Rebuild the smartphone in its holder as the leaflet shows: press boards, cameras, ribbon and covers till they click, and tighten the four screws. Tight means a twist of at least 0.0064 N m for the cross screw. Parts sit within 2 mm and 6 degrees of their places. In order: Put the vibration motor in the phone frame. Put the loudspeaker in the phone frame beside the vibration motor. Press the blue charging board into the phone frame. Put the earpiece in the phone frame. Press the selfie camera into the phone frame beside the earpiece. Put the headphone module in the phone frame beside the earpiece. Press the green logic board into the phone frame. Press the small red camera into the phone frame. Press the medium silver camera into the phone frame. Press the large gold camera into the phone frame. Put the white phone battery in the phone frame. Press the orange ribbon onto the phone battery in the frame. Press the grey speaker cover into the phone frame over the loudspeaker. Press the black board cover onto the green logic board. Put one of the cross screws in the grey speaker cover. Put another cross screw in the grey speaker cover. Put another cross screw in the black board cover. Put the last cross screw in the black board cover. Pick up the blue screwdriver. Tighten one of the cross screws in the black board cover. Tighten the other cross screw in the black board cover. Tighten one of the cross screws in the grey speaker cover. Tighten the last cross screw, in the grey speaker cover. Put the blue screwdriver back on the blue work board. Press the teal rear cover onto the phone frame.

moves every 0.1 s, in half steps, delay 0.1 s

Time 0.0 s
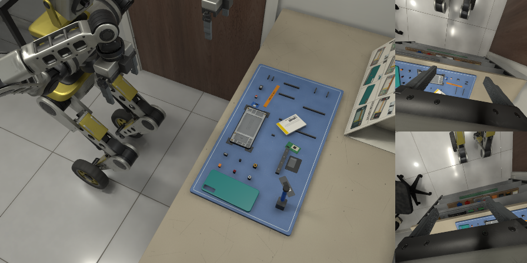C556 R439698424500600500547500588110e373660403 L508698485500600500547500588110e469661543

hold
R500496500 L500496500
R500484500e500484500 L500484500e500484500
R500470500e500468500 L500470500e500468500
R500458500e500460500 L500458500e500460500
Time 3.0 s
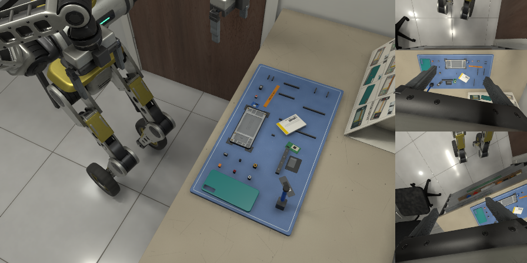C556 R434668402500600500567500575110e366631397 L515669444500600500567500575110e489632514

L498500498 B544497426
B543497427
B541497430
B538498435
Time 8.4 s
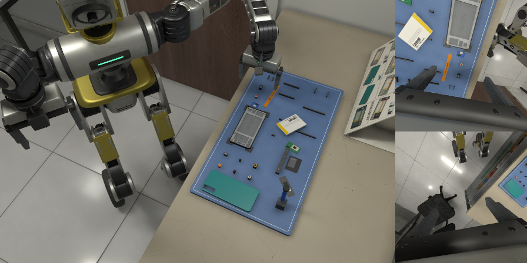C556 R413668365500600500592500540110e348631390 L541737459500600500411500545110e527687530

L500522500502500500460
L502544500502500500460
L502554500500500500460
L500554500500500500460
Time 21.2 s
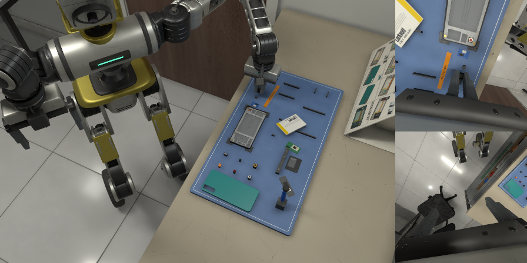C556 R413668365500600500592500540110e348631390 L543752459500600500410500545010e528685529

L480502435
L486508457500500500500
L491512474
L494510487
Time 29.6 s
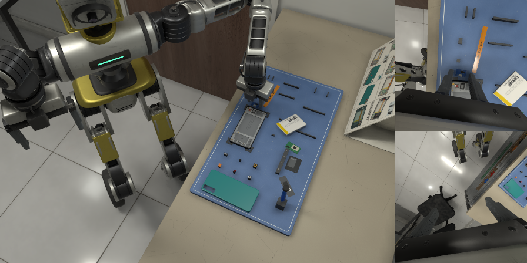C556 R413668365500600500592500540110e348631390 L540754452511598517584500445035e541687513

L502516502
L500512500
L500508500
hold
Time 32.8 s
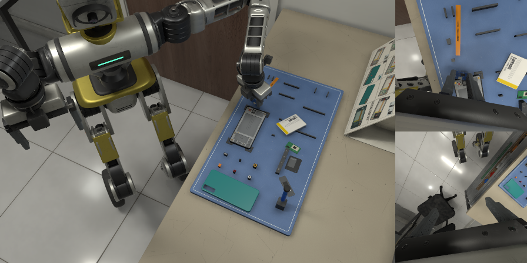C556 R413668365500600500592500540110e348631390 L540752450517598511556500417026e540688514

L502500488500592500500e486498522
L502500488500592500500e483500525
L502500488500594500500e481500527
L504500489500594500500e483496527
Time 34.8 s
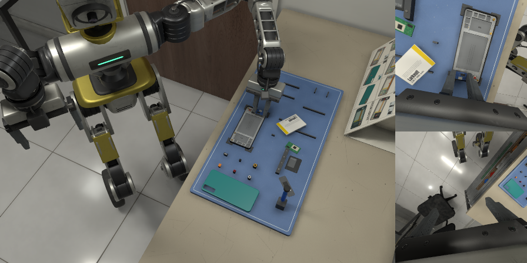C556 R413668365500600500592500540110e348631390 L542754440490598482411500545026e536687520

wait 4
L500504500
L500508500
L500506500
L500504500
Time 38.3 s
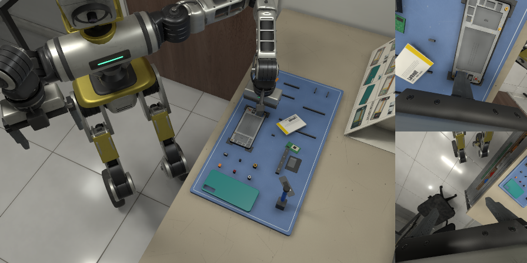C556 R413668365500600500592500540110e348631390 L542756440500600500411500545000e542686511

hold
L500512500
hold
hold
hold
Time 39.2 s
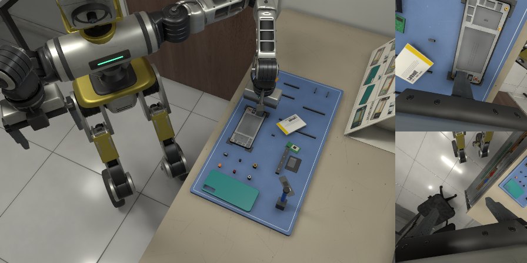C556 R413668365500600500592500540110e348631390 L542756440500600500411500545000e542687511

L470482464
L455492445
L446498429
L441500424
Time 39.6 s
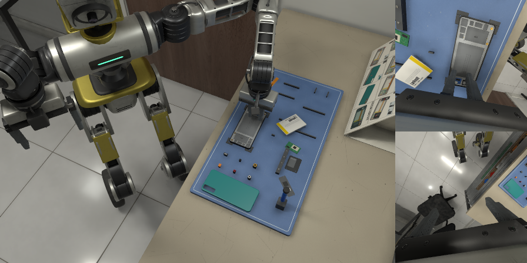C556 R413668365500600500592500540110e348631390 L536752433500600500411500545023e545687504

L439500425
L439500425e515502399
L443500426e507498400
L449500435
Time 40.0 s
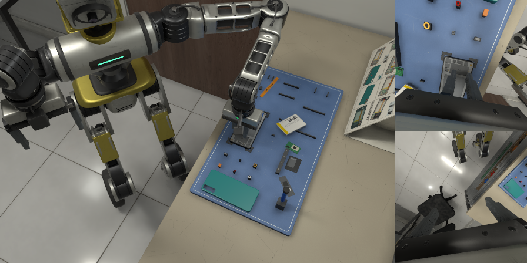C556 R413668365500600500592500540110e348631390 L523752416500600501411500545023e550688482

L459500449
L472502466
L484504479
L492504488
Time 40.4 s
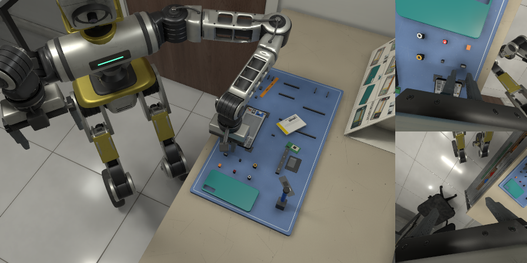C556 R413668365500600500592500540110e348631390 L514753405500600501411500545023e550689466

L497504495
hold
hold
hold
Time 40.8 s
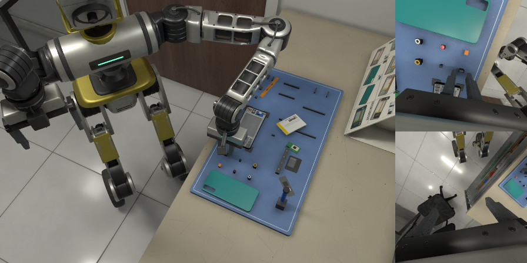C556 R413668365500600500592500540110e348631390 L512753403500600500411500545023e549689464

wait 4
L500508500500506500500
L500514498500510500500
L500512498
L500508500
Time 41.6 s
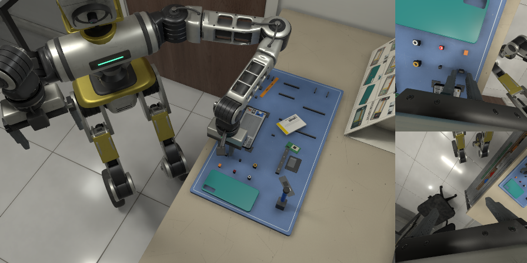C556 R413668365500600500592500540110e348631390 L512755403500600500412500548023e549690464

hold
L500500500
L500500500500500500497
hold
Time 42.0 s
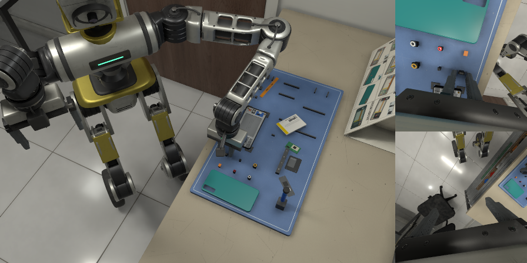C556 R413668365500600500592500540110e348631390 L512756403500600500413500549023e549690464

hold
L500500500500500500497
hold
L500500500500500500497
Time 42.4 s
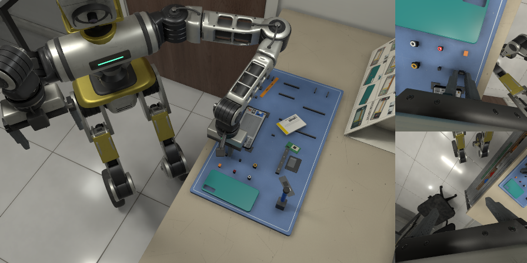C556 R413668365500600500592500540110e348631390 L512756403500600500413500549017e549690464

hold
L500500500500500500497
hold
hold
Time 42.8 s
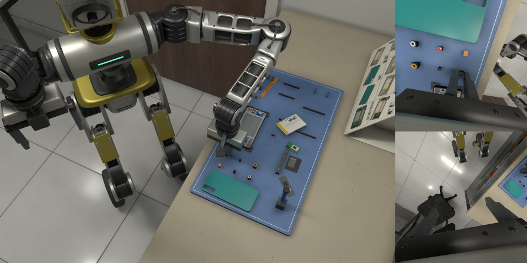C556 R413668365500600500592500540110e348631390 L512756403500600500413500549013e549690464

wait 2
L500490500
L504480503
L518482514500498500500
L533488529500496500500
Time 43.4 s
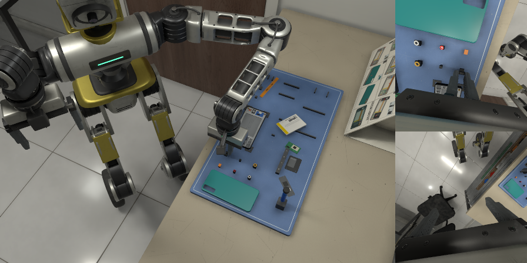C556 R413668365500600500592500540110e348631390 L513753403500600500413500549013e549689464

L544494539500496500500
L543500541500496500500
L533508531500496500500
L521514518
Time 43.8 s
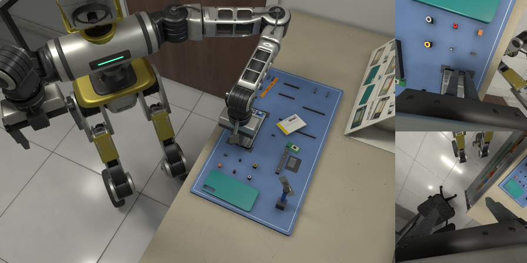C556 R413668365500600500592500540110e348631390 L522752411500600500411500545013e550688476

L510512510502498500500
L503506505
L502502500
hold
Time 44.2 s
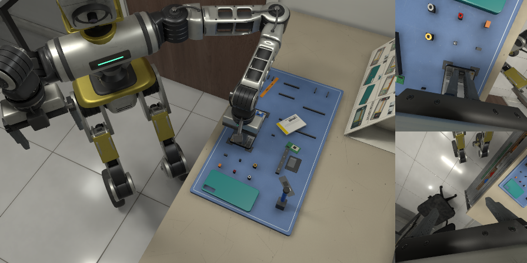C556 R413668365500600500592500540110e348631390 L524754413500600501410500545013e550689480

hold
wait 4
L500506500
L500512502
L500510502
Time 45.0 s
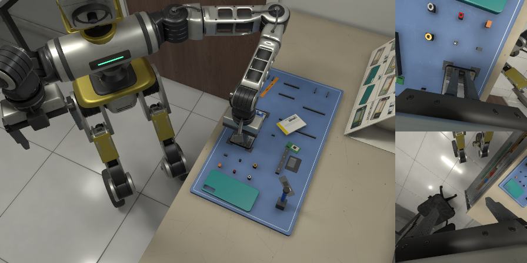C556 R413668365500600500592500540110e348631390 L524755413500600501410500545013e550689479

L500504500
hold
hold
L498500500500500500505
hold
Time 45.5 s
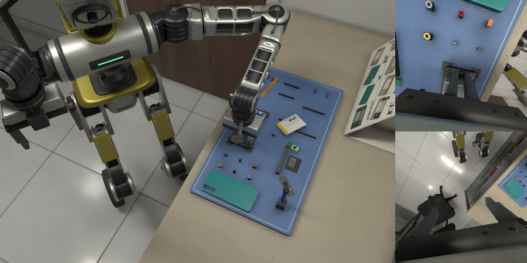C556 R413668365500600500592500540110e348631390 L524756413500600501410500544013e550689479

L500500500
hold
hold
L500496500
L500490500
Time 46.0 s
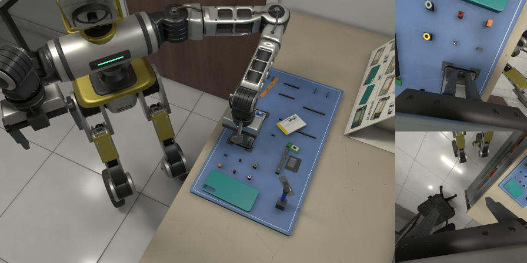C556 R413668365500600500592500540110e348631390 L524756413500600501410500545018e550689479

hold
hold
L500500500500500500481
hold
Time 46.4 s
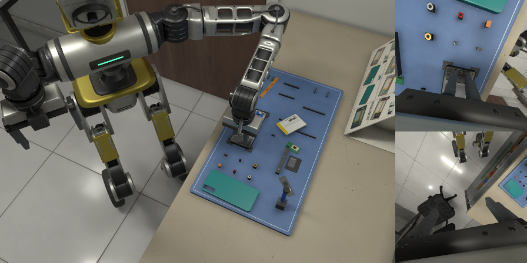C556 R413668365500600500592500540110e348631390 L524755413500600501410500544018e550689479

hold
hold
hold
L500504500
L500506500
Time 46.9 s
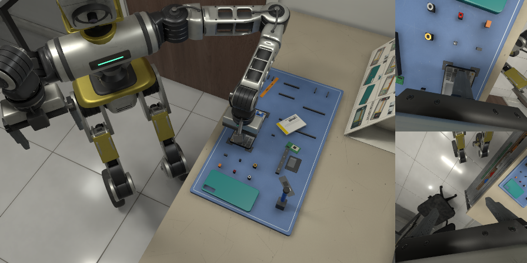C556 R413668365500600500592500540110e348631390 L524755413500600500410500544000e550689479

L500508500
L500506500
L500504500
L500504500
hold
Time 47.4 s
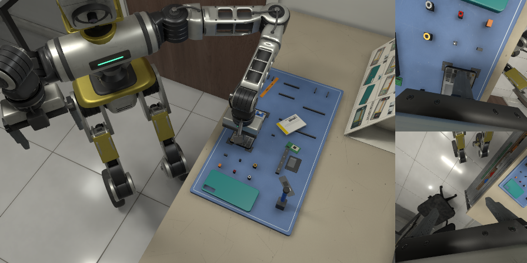C556 R413668365500600500592500540110e348631390 L524756413500600500410500544000e550690479

hold
hold
hold
hold
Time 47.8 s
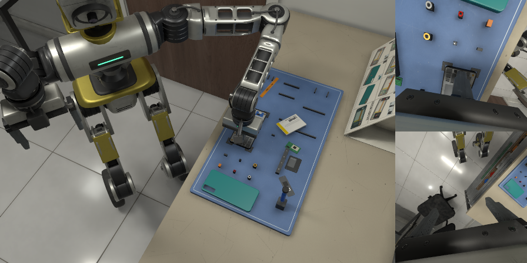C556 R413668365500600500592500540110e348631390 L524756413500600500410500544000e550690479

hold
L500492500
L499480496500500500516
L499478475
L498486455e501492453
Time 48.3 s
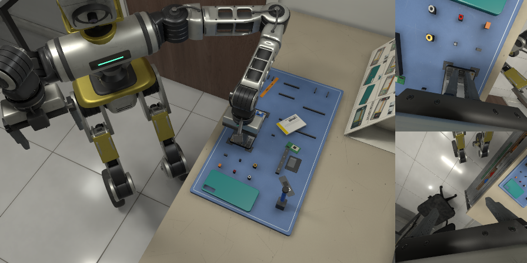C556 R413668365500600500592500540110e348631390 L524754412500600500410500544016e550689479

L499494441
L497498440500502500500
L496500455
L499502471
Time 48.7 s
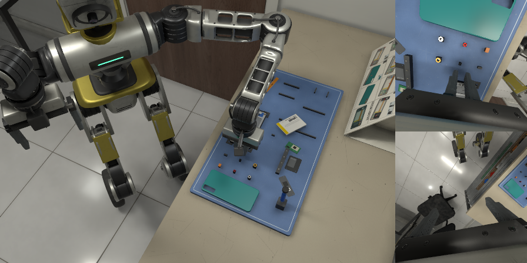C556 R413668365500600500592500540110e348631390 L524752400500600501411500545016e550688468

L501504486
hold
L500502498
hold
hold
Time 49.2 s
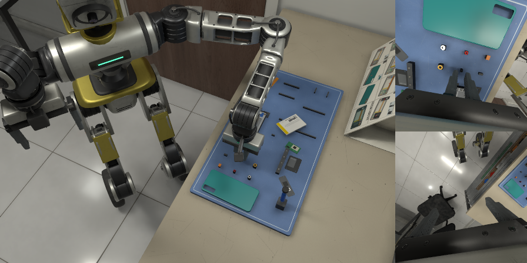C556 R413668365500600500592500540110e348631390 L524753397500600500411500545016e549689464

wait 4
L500508500500504500500
L500516500500510500500
L500514500
L500508498
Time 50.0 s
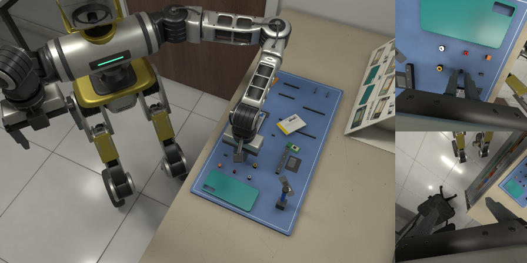C556 R413668365500600500592500540110e348631390 L524755397500600500413500549016e549689464

hold
L500500500
L500500500500500500497
hold
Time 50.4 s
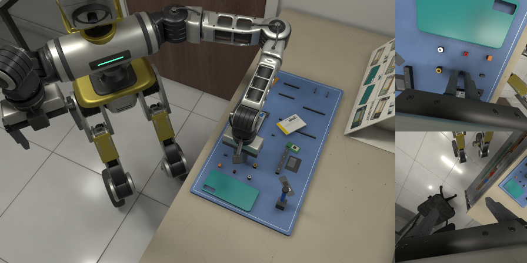C556 R413668365500600500592500540110e348631390 L524756397500600501413500549016e549690463

L500500500500500500497
hold
L500500500500500500497
hold
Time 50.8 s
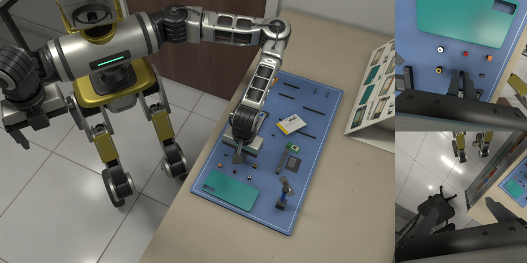C556 R413668365500600500592500540110e348631390 L524756397500600501413500549010e549690463

hold
hold
L500490500
L501482504
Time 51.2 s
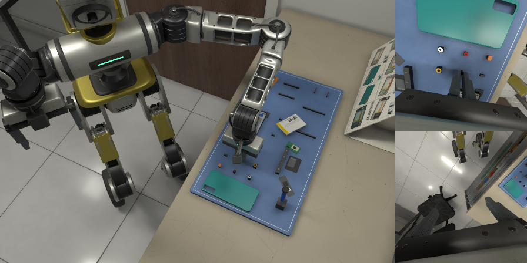C556 R413668365500600500592500540110e348631390 L524756397500600501413500549006e549690463

L506482522500498500500
L510488543500496500500
L512494553500494500500
L514500556500494500500
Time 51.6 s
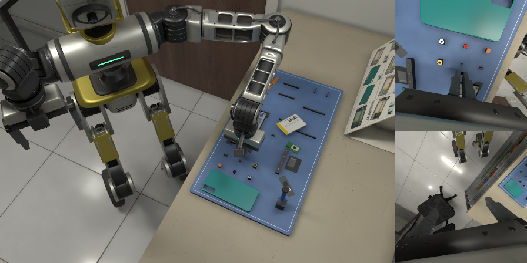C556 R413668365500600500592500540110e348631390 L525752402500600500412500548006e550689469

L510508543
L505514525500498500500
L504512513
hold
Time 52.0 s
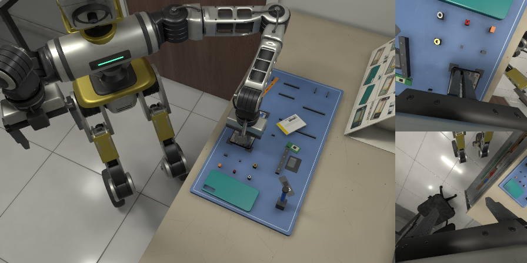C556 R413668365500600500592500540110e348631390 L527754411500600500411500545006e550689479

L500502502
hold
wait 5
L502504498
L502510498
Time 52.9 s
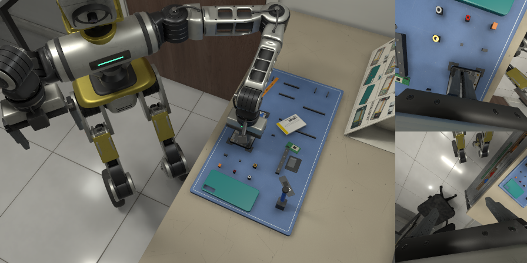C556 R413668365500600500592500540110e348631390 L527754412500600500411500545006e550689479

L500510500
hold
hold
hold
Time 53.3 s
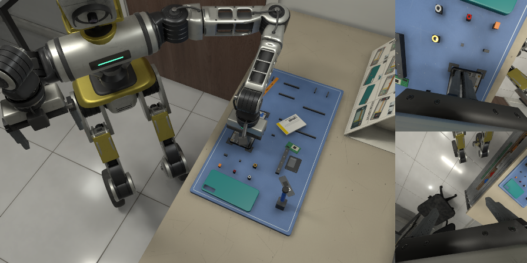C556 R413668365500600500592500540110e348631390 L527756412500600500411500545006e550689479

L500500500500500500505
hold
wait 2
L500498500
L500492500
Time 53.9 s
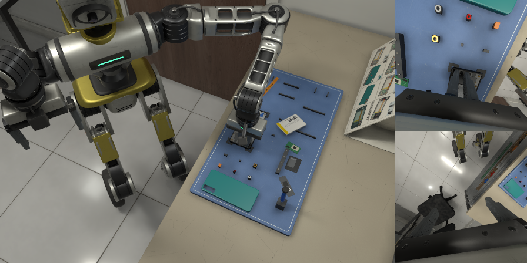C556 R413668365500600500592500540110e348631390 L527756412500600500411500545011e550689479

L500490500
hold
hold
L500500500500500500489
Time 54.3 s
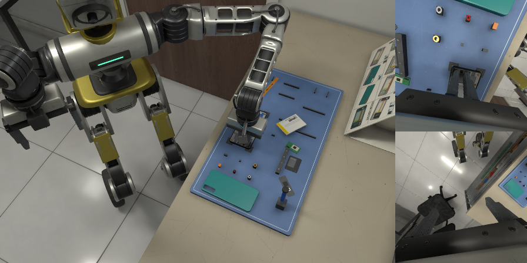C556 R413668365500600500592500540110e348631390 L527755412500600500411500545011e550689479

hold
hold
hold
L500502500
L500504500
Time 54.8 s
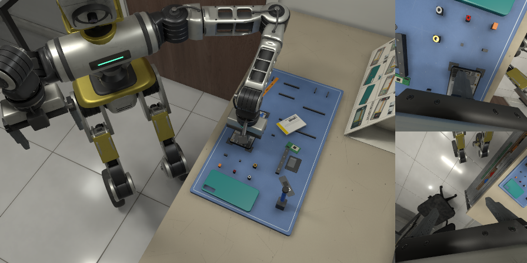C556 R413668365500600500592500540110e348631390 L527755412500600500411500545000e550689479

L500506500
L500508500
L500508500
L500506500
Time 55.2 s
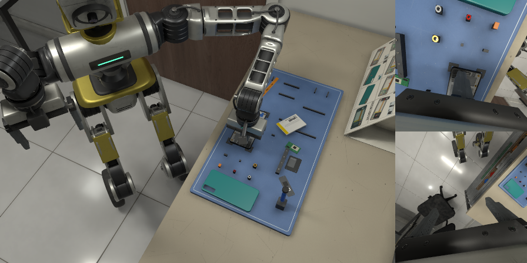C556 R413668365500600500592500540110e348631390 L527756412500600500411500545000e550689479

hold
L500506500
hold
hold
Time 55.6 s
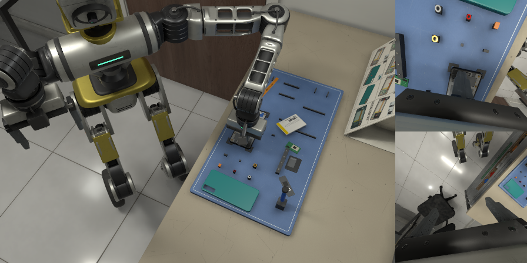C556 R413668365500600500592500540110e348631390 L527756412500600500411500545000e550689479

hold
hold
hold
L500494500
L496482497502500500517
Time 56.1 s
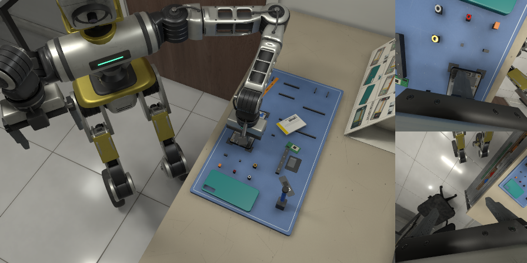C556 R413668365500600500592500540110e348631390 L527756412500600500411500545000e550689479

L483480483
L466486467e501490453
L446492449
L434498439
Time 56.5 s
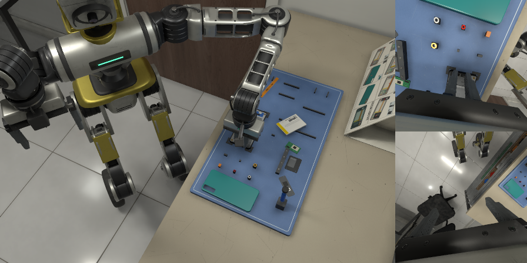C556 R413668365500600500592500540110e348631390 L523753408500600501411500545017e550688474

L437500443
L450500454
L466500467
L479502480
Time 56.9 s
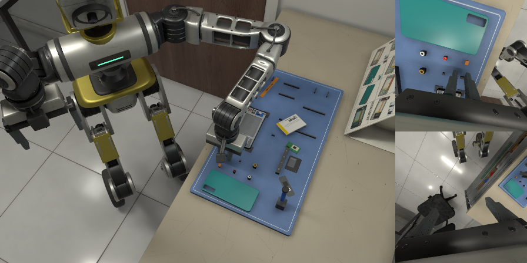C556 R413668365500600500592500540110e348631390 L510752396500600501411500545017e548689456

L490504490
hold
hold
hold
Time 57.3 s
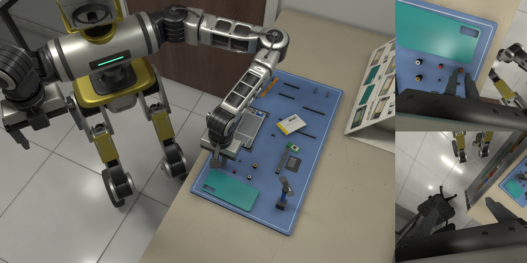C556 R413668365500600500592500540110e348631390 L507753393500600501411500545017e546689452

hold
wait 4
L500510498500498500500
L500516498500496500500
L500514498500496500500
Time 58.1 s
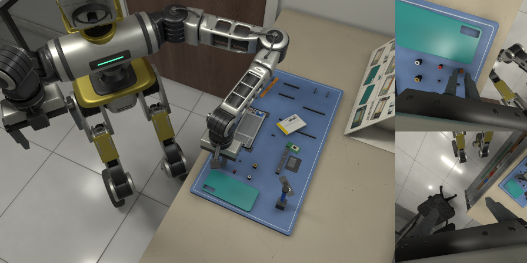C556 R413668365500600500592500540110e348631390 L507754393500600501410500544017e546690452

L500506500
L500502500
hold
L500500500500500500497
hold
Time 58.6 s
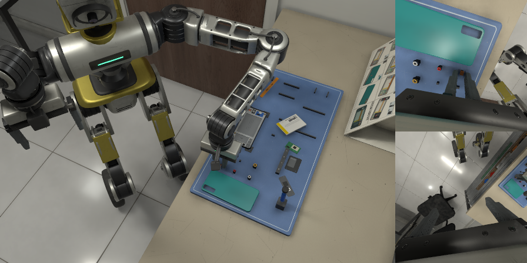C556 R413668365500600500592500540110e348631390 L507756393500600501410500543017e546690452

L500500500500500500497
hold
L500500500500500500497
hold
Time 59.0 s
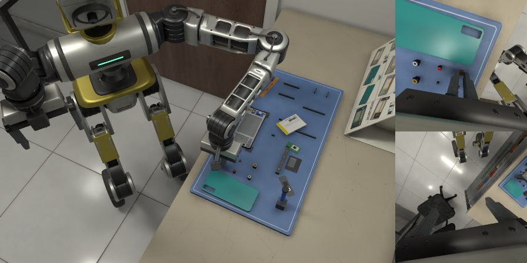C556 R413668365500600500592500540110e348631390 L507756393500600501410500543011e546690452

hold
L500500500500500500497
hold
hold
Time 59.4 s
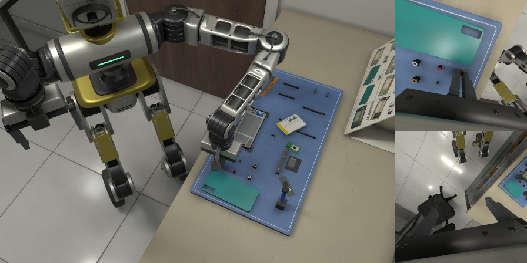C556 R413668365500600500592500540110e348631390 L507756393500600501410500543007e546690452

L500492500
L502484502
L511482518
L523488539
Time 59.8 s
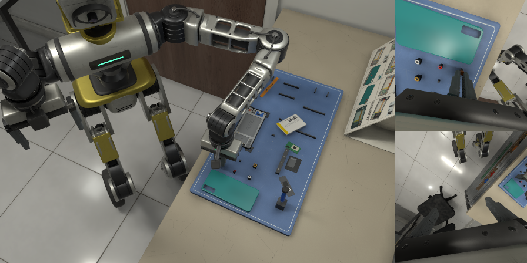C556 R413668365500600500592500540110e348631390 L508753393500600501410500543007e546690453

L537494562500502500500
L545498574
L542500569500502500500
L532502557
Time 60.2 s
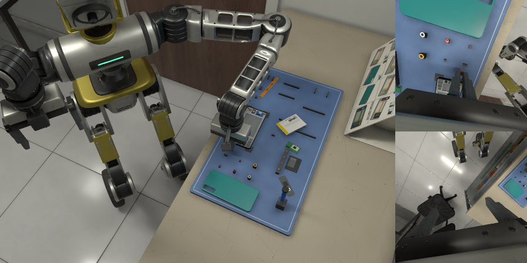C556 R413668365500600500592500540110e348631390 L516752407500600500410500544007e550689468

L521508539
L514512523
L508510512
L503506505
